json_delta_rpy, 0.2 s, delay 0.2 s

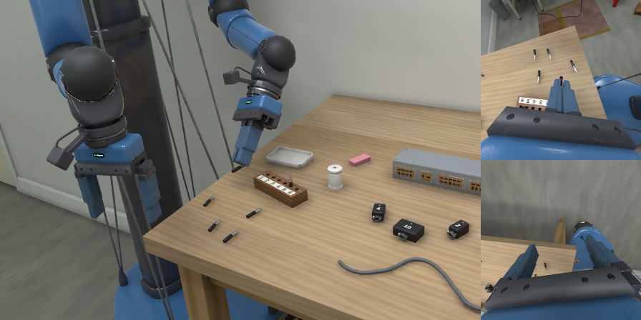R 404 -333 110, 4 -1 -100, -88 -47 -3, 94. L 370 -53 72, 14 -68 -72, -94 14 -31, 5. Camera 1086 -644 539, -69 57 -45, 67 73 -12

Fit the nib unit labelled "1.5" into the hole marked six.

{"left": {"position": {"x": 10.6, "y": 3.9, "z": 7.6}, "rotation": {"roll": 2.8, "pitch": -9.8, "yaw": -17.1}, "grip": 0.00}}
